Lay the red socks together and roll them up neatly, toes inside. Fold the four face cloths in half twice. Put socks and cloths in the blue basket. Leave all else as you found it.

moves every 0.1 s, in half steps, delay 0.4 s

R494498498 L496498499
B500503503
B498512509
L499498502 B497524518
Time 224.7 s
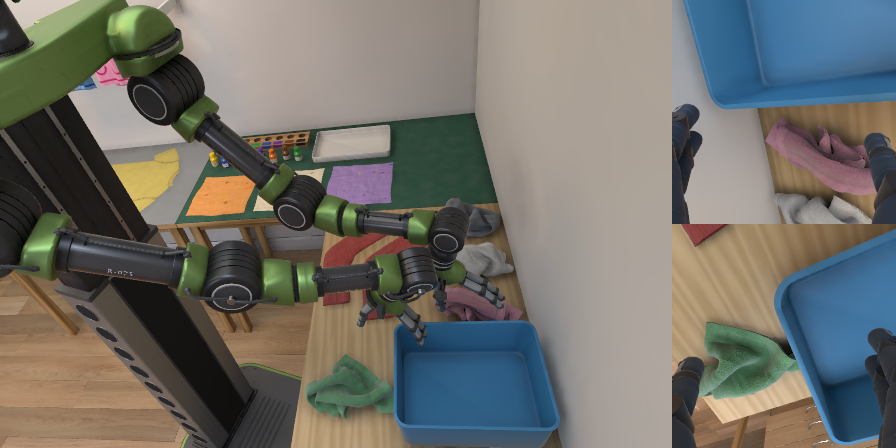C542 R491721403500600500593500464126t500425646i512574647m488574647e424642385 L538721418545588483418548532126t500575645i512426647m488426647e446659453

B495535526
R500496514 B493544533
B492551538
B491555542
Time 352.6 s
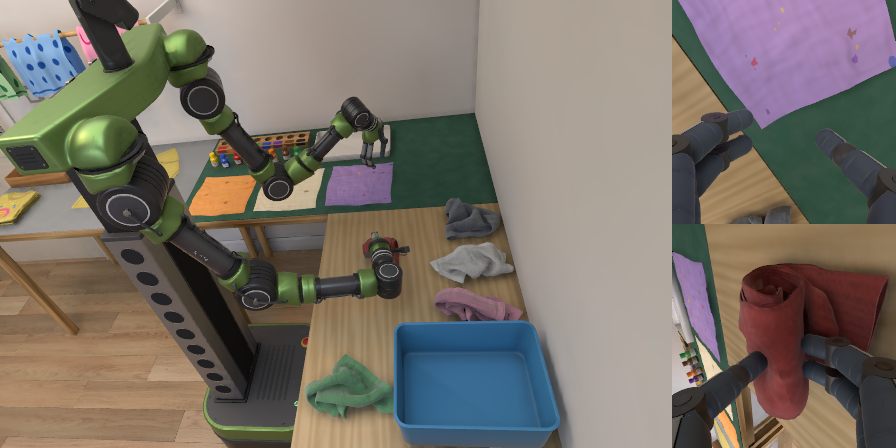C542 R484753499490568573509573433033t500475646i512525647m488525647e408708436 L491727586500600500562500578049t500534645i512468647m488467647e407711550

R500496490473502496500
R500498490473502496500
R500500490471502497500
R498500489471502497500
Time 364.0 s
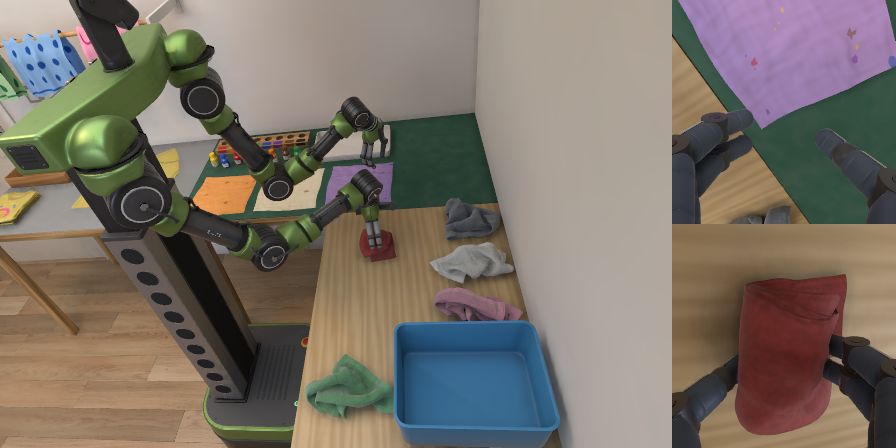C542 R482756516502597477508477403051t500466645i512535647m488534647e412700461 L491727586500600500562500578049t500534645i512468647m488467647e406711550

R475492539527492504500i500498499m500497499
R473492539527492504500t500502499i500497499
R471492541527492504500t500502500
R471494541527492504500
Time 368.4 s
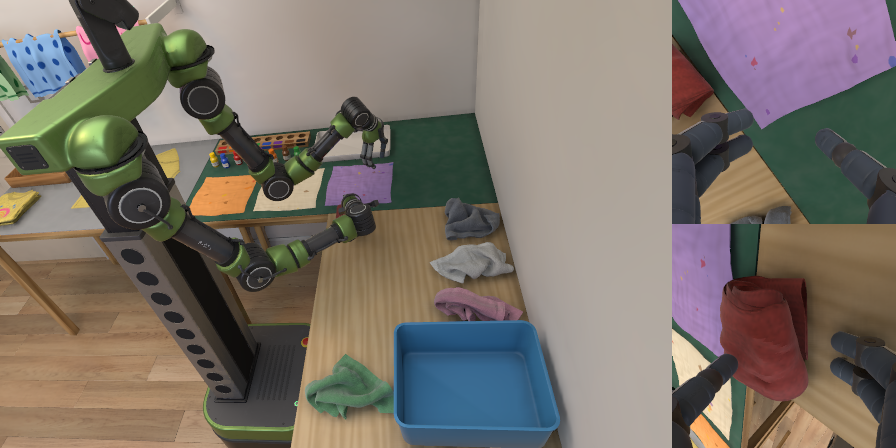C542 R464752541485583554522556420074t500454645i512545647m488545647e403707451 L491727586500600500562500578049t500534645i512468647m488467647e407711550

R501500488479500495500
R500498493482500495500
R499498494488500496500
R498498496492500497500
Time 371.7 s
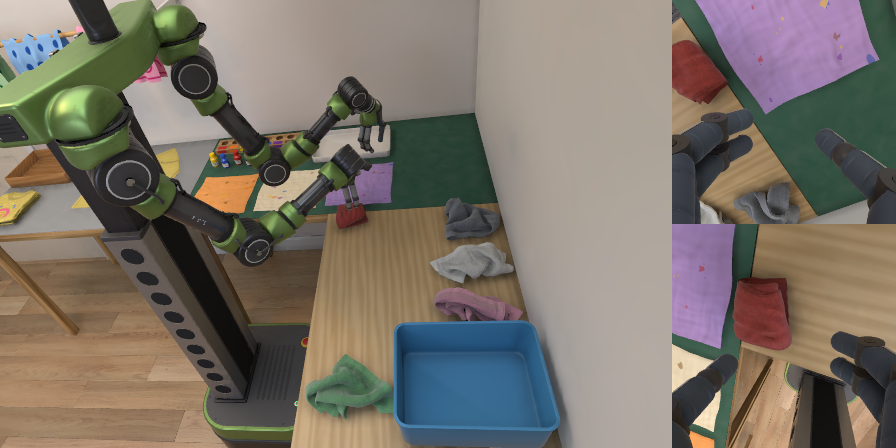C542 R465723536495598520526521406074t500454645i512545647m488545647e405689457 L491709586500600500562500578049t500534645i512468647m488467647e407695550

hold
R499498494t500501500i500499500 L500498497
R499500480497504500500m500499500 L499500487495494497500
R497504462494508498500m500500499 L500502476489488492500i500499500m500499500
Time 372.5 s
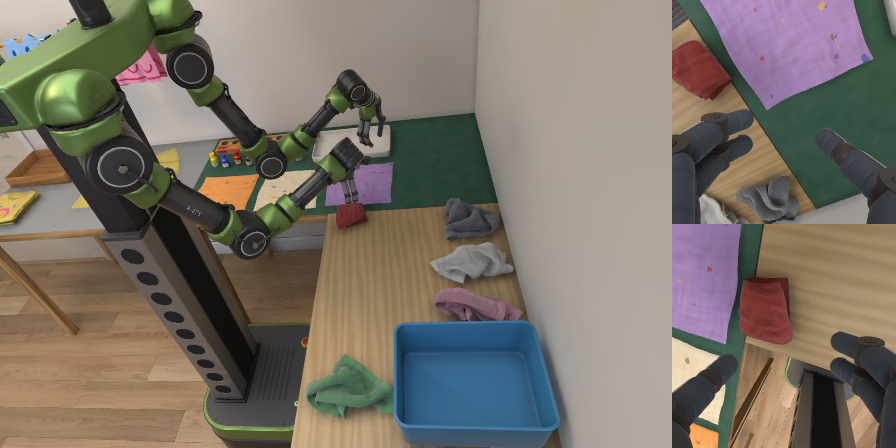C542 R465718535495598520526520406074t500454645i512545647m488545647e404683457 L491704586501600499561500579049t500534645i512468647m488467647e407689550

R497512437491512499500t500503500i500498500m500498500 L504506456479476485500
R494512435491510499500i500497500m500497500 L504504456479474485500
R494512432491510499500t500503500m500498500 L504502456476472486500
R494514428491508499500i500497500m500497500 L504500456476470486500t500501500m500499500
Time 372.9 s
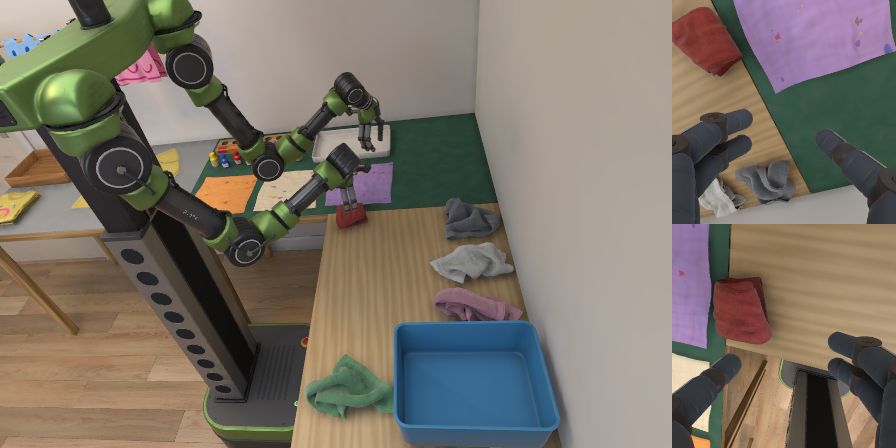C542 R465720526497599514520515403069t500457645i512543647m488543647e401685453 L492705579509599490552504585050t500534645i512467647m488467647e404690548

R493516422493506500500t500503500i500498500m500498500 L503500458476470486500
R492514417493504500500t500502500i500497500m500497500 L503498458476470486500
R491516411493504500500t500503500i500498500m500498500 L503498458476468486500
R491516408493506500500t500502500i500497500m500497500 L501496460476466486500i500499500m500499500
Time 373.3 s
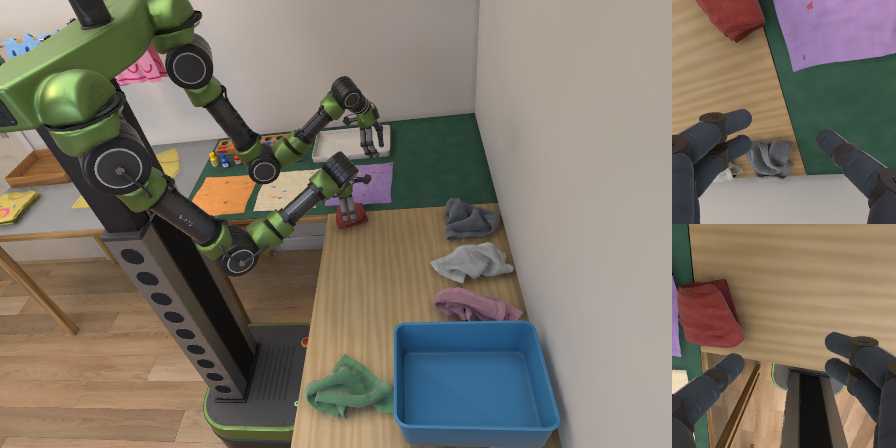C542 R465722515499600509513509401063t500460645i512540647m488540647e397688448 L493707572520596480539511591051t500535645i512466647m488467647e401691547

R492516407493506500500t500502500i500498500m500498500 L501494460473466486500
R491518404493506500500i500497500m500497500 L499494463473466486500
R491518401493504500500t500502500i500498500m500498500 L500494466473464486500
R490518398493504500500t500502500i500497500m500497500 L500494468474464489500t500501500i500499500m500499500
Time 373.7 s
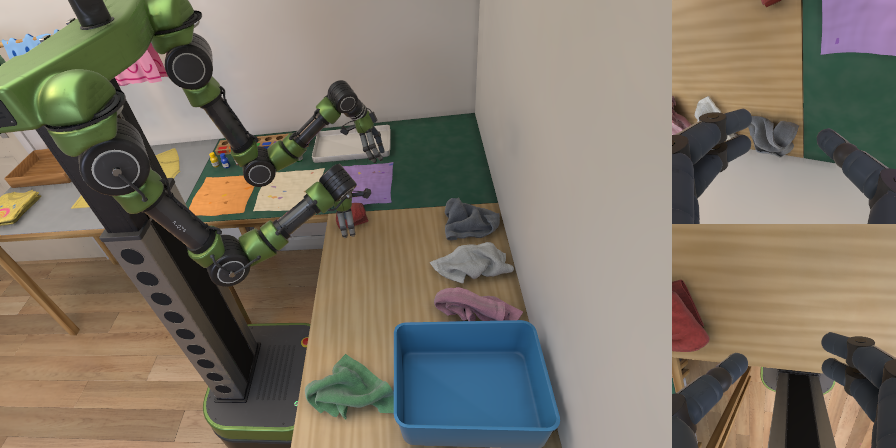C542 R464725501499600505510505401058t500462645i512538647m488538647e392690442 L494707564533590471523522595052t500535645i512466647m488466647e397692545

R490520395493504500500t500502500i500498500 L499494470474464489500
R490520395493506500500t500502500i500497500m500497500 L498492472474462489500
R492520397493506500500t500502500 L496492475474462489500
R490520398493506500500t500503500i500497500m500497500 L493492478472462491500t500501500i500499500
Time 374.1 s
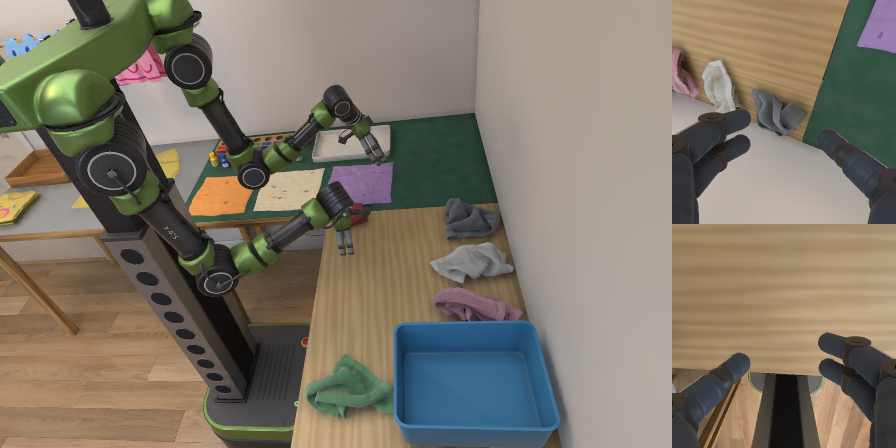C542 R463729484499600501507501400054t500464645i512535647m488535647e386692437 L495706558547582466505536593053t500535645i512466647m488465647e392692544

R491520401493506500500 L494494481474462492500
R490522403493506500500t500503500i500497500m500497500 L491492484474462492500
R491522404493504500500 L490492486476460493500
R492522407493504500500t500502500i500497500m500497500 L488494489475460494500i500499500m500499500
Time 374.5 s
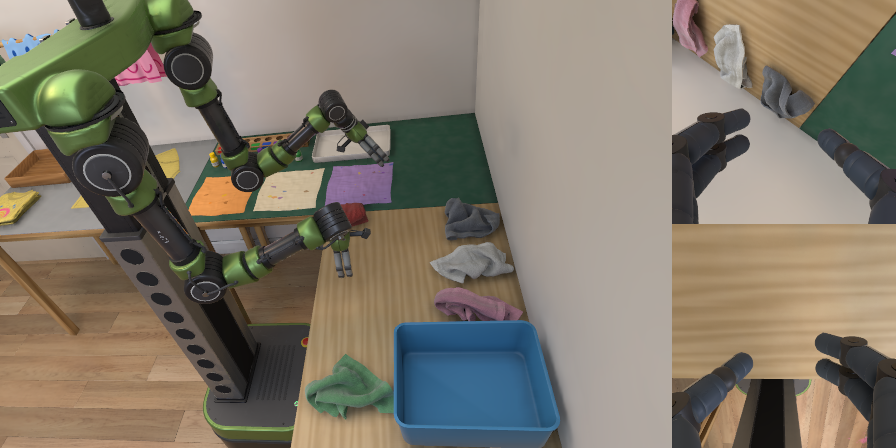C542 R462732466499600498503498400049t500466645i512532647m488533647e380693433 L495705553560572466487551585054t500536645i512465647m488465646e388693543

R491522411493504500500t500502500 L489494492476462496500
R491522415493506500500t500503500i500497500m500497500 L486496493476462496500
R492522421493506500500 L483496496476462496500
R491522428493506500500t500502500i500498500m500498500 L482496497476462496500t500501500i500499500m500499500
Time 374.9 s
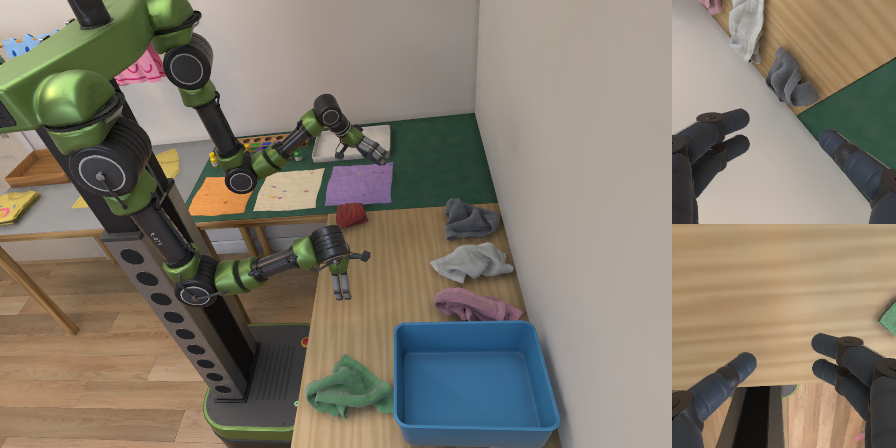C542 R461736449499600494500494400043t500469645i512530647m488530647e376693431 L495703550571564470472564571055t500537645i512464647m488465646e383693542

R494522435493506500500t500502500i500498500m500498500 L481498499478462497500
R494522442493506500500t500502500i500498500m500498500 L480500501480464498500
R495522448493504500500t500502500 L477500501481464499500
R495522455493504500500t500500501 L477500501481466499500t500501500m500499500
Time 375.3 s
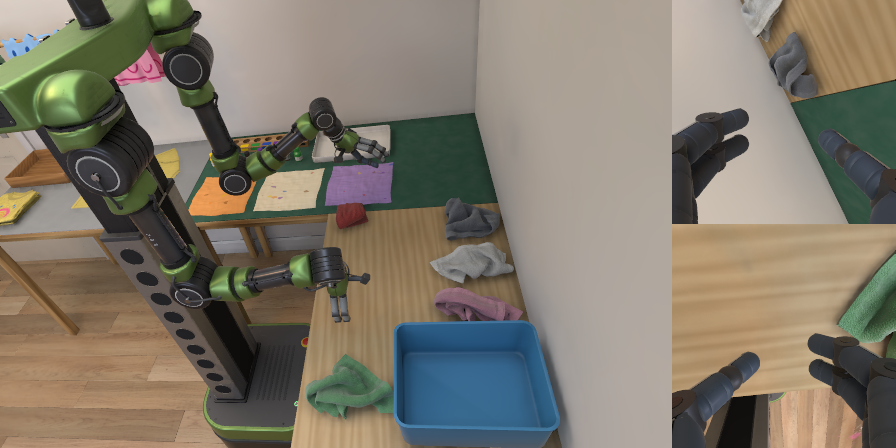C542 R460740433499600491497491400038t500472645i512527647m488527647e374693430 L493703549579558479459574553056t500537645i512464646m488464646e379694541

R495522462496502499500t500501500i500499500m500499500 L476500503481466499500
R496522468498498499500 L476502503483468500500
R496522471501496498500 L475502504484468499500
R497524473503494500500 L475502504486470500500t500501500i500499500m500499500
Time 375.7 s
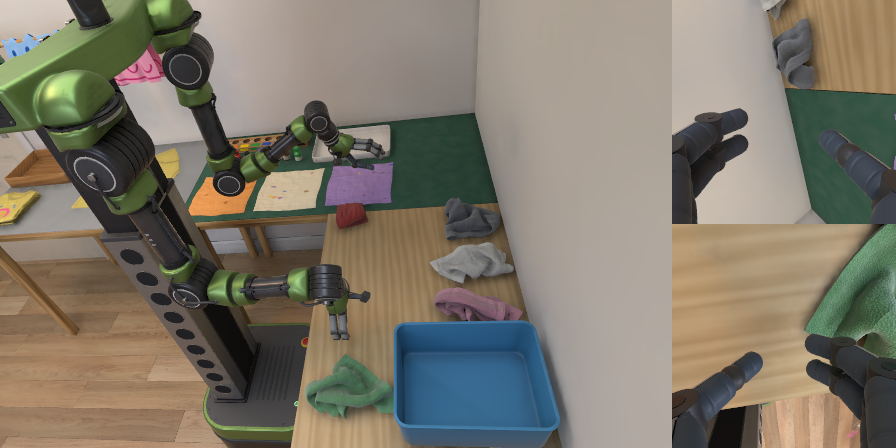C542 R459744423499599487494487401033t500474645i512525647m488525647e374693430 L490702549583555491450581532057t500537645i512463646m488464646e374694540

R497526476503494500500 L475504504486472500500
R497526481503494500500 L475502504487474501500
R497526483503494500500 L478504504487474501500
R496524488 L478504504489476502500
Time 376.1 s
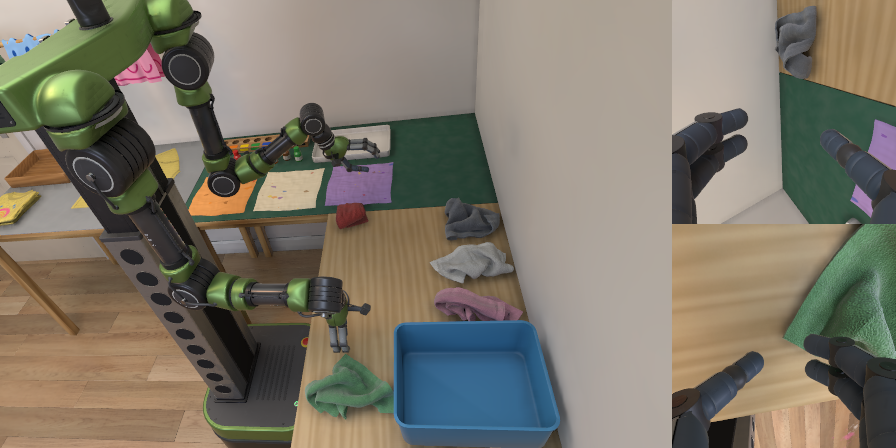C542 R458749416499599486494486401032t500475645i512524647m488524647e374693429 L486703550584554502446583513058t500538645i512463646m488463646e370693540

R496516492500496500500 L483502503492484501500
R498508496
hold
hold
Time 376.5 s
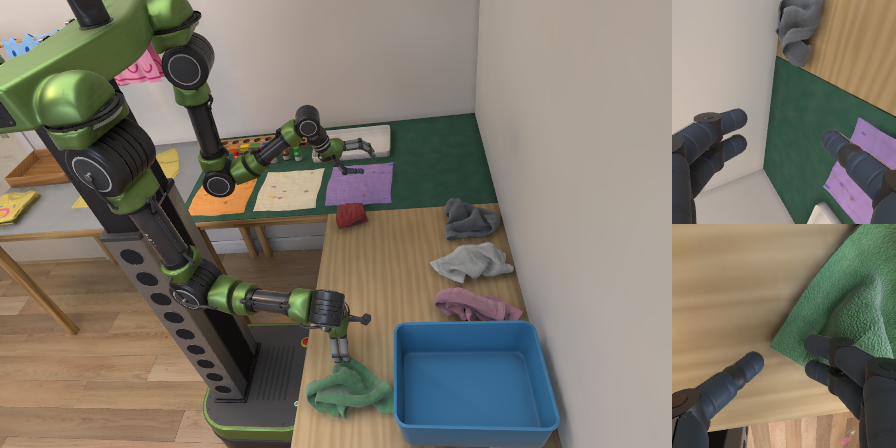C542 R458753413499599488498488401032t500475645i512524647m488524647e376693429 L482703551583555511445584497059t500539645i512463646m488463646e366693540

hold
hold
hold
R499498502
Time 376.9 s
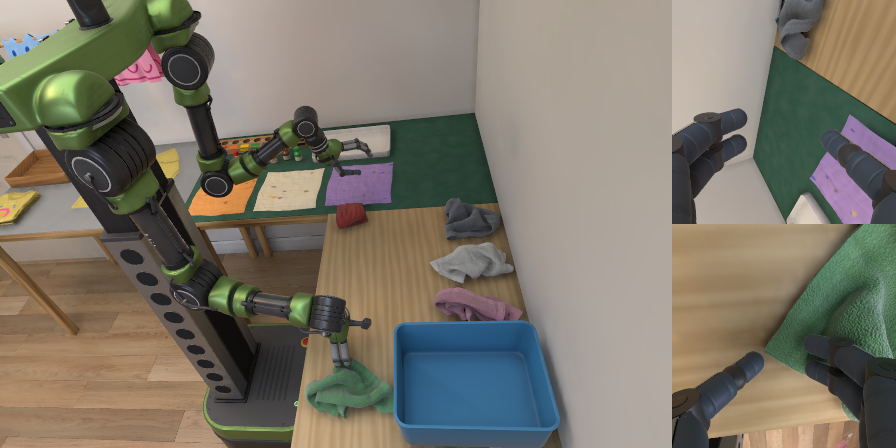C542 R458756412500599488499488401032t500475645i512524647m488524647e376693428 L480704551581556515445583490059t500539645i512463646m488463646e365693540

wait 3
R498506499503500500500
R498514496506498499500t500501500i500499500m500499500
R499520494
R501518496506496499500
R501516496506496499500t500502500i500498500m500498500
R500512497507496500500t500501500i500499500m500499500
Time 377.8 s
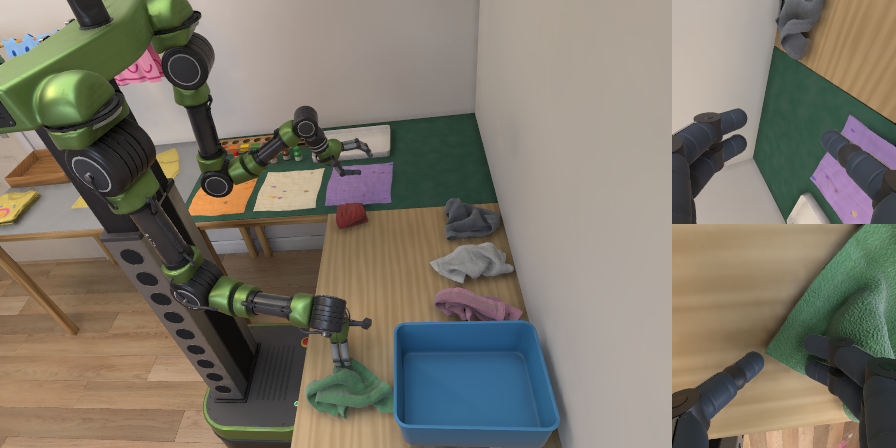C542 R458756412500599488499488401032t500475645i512524647m488524647e376693428 L480704551582556515445583490059t500539645i512463646m488463646e365693540

R498508496t500502500i500498500m500498500
R498504499504498501500
Rt500502500m500498500
Ri500499500
